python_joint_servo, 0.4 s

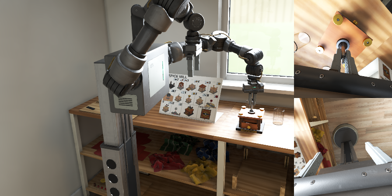R joints 141 7 -89 119 -66 47 -147, 316 -20 467, 0 0 -100, 0 -100 0, 110. L joints 103 49 -123 82 -68 12 -130, 551 463 158, 0 0 -100, -95 -30 0, 10. Torso joints 830. Base. Camera 595 -1172 755, -39 86 -33, 92 39 -6
right.servo_j([2.465, 0.130, -1.554, 2.080, -1.149, 0.818, -2.568])
right.gripper.move(0.110)
left.servo_j([1.799, 0.853, -2.141, 1.430, -1.194, 0.206, -2.264])
left.gripper.move(0.010)
torso.move(0.830)
base.move(0.000, 0.000, 0.000)

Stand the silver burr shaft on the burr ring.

left.servo_j([1.781, 0.851, -2.141, 1.427, -1.180, 0.197, -2.262])
left.gripper.move(0.000)
